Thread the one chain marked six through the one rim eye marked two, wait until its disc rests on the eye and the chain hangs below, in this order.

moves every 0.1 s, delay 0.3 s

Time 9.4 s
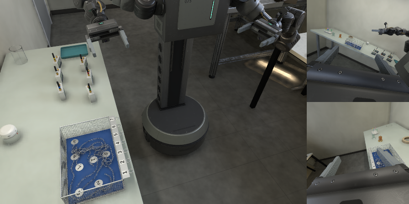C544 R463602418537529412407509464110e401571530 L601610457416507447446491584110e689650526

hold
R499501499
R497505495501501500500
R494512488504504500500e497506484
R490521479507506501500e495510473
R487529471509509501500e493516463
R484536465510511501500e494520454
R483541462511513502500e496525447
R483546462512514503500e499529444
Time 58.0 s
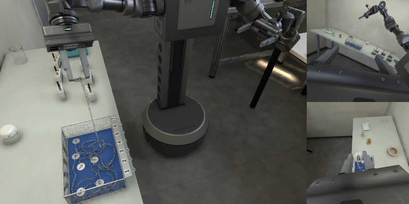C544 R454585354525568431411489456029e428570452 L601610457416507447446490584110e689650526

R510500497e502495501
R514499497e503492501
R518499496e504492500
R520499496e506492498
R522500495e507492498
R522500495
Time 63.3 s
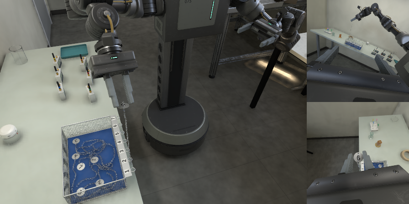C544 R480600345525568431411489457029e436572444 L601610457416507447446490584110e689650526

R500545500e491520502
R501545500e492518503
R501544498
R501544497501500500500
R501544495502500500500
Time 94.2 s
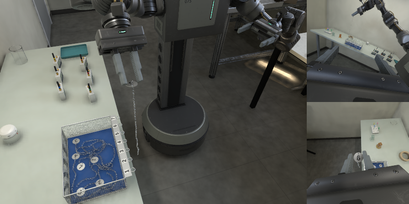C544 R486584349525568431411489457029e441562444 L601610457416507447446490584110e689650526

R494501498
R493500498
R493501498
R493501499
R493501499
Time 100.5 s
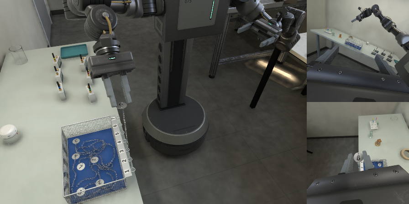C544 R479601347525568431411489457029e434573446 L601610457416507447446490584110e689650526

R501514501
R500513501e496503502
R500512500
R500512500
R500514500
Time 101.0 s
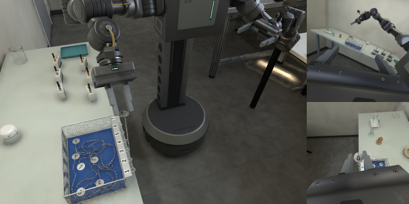C544 R479609347525568431411489457029e432577446 L601610457416507447446490584110e689650526

R500516500
R500518500
R500521501
R500524501
R500527500
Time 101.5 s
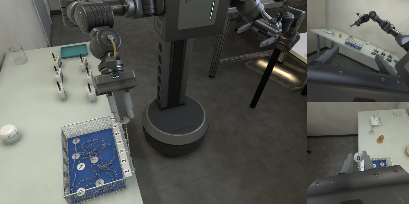C544 R479616347525568431411489457029e430579446 L601610457416507447446490584110e689650526

R500529500
R500531500
R500532500
R501532498
R501532497
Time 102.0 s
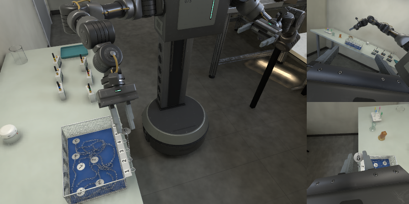C544 R479631347525568431411489457029e428587447 L601610457416507447446490584110e689650526

R501532495
R501530495
R502527495
R502523496
R502519497
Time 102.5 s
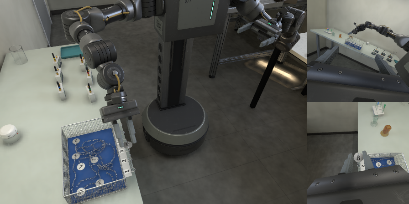C544 R480644346525568431411489457029e428592446 L601610457416507447446490584110e689649526

R501514497
R501509498
hold
hold
hold
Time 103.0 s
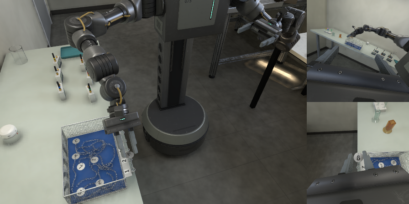C544 R480654344525568431411489457029e430597444 L601610457416507447446490584110e689650526

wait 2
R500504500502500498500
R500509499505500496500
R500517498509500493500
R500521497511499491500e513503490 Le500500499
R500522497511499491500
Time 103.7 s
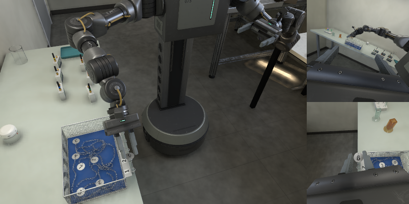C544 R481656344526569432410491456029e431598444 L601610457416507447446490584110e689650526

R500519497510500492500
R500515498508500494500
R500510499505500496500
hold
R500501500501500500500
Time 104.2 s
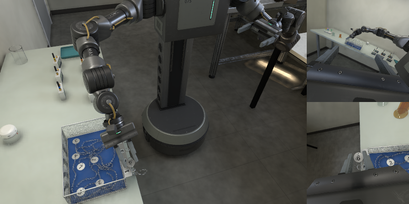C544 R481665342536575445411511456029e436600440 L601610457416507447446490584110e689650526

hold
hold
hold
hold
hold
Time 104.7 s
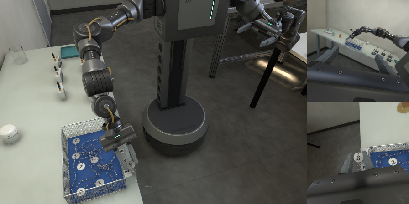C544 R481667342538576447411514456029e438601438 L601610457416507447446491584110e689650526

hold
R500502500
R500504500500501500500
R500506501
R500505501
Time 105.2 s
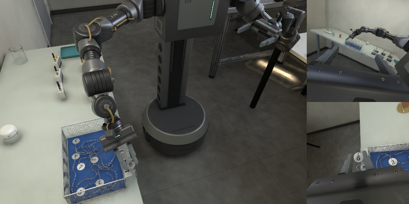C544 R481667342538576447411514456029e438601438 L601610457416507447446490584110e689650526

R500504500
R500504500
R500504500
R500500500
hold
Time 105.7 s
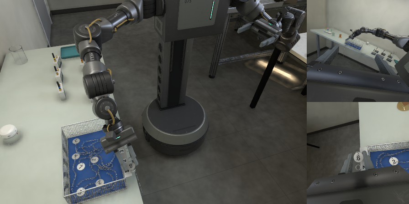C544 R481669342538576447411514457029e438602438 L601610457416507447446490584110e689650526

hold
hold
hold
hold
hold
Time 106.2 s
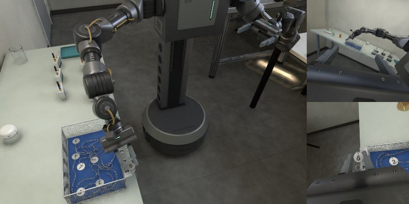C544 R481669342538576447411514457029e438602438 L601610457416507447446490584110e689650526

hold
hold
hold
hold
hold
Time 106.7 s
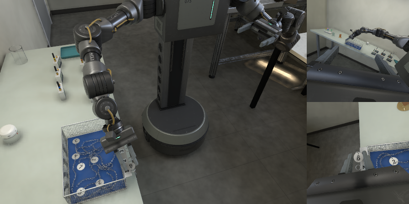C544 R481669342538576447411514457029e438602438 L601610457416507447446490584110e689650526

hold
hold
hold
hold
hold
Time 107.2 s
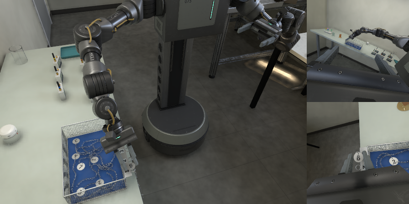C544 R481669342538576447411514457029e438602438 L601610457416507447446490584110e689650526

hold
hold
hold
hold
hold
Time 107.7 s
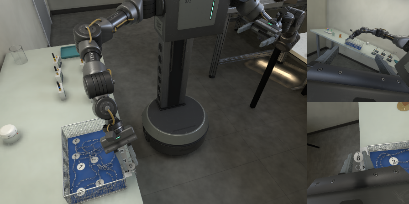C544 R481669342538576447411514457029e438602438 L601610457416507447446490584110e689650526

hold
hold
hold
hold
hold
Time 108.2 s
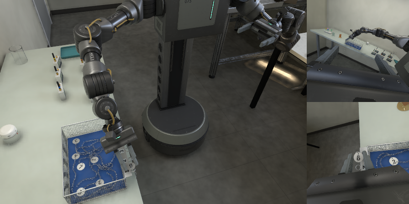C544 R481669342538576447411514457029e438602438 L601610457416507447446490584110e689650526

hold
hold
hold
hold
hold
